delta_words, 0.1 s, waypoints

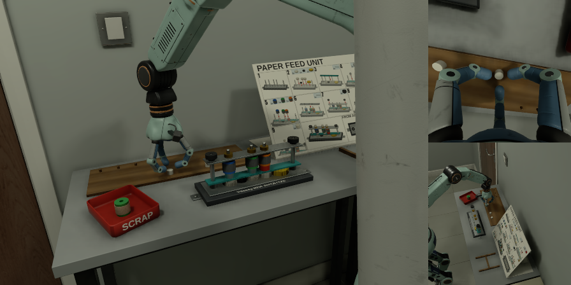R -144 332 744, 0 100 0, -100 0 2, 31, tips 0 -23 132, 20 12 133, -20 12 132. Base. Camera 357, -2 34 94, 100 7 0

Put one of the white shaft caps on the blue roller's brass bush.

R down 7 away 1 open 1t500500500i500500500m499499500 B501500500
